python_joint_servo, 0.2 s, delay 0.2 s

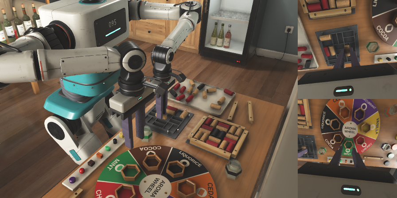R joints 119 64 -116 116 -78 86 -122, 400 -300 167, 0 0 -100, -17 -99 0, 40. L joints 93 10 -105 104 -91 76 88, 359 -14 54, 0 0 -100, -9 -100 0, 20. Torso joints 293. Base. Camera 688 -773 668, -38 75 -55, 89 45 -1
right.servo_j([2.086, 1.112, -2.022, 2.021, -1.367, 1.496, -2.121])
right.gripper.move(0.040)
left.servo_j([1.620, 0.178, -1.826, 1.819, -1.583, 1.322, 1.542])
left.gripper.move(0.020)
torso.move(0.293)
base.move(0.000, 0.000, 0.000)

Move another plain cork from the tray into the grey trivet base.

left.servo_j([1.616, 0.171, -1.825, 1.806, -1.583, 1.322, 1.545])
left.gripper.move(0.013)
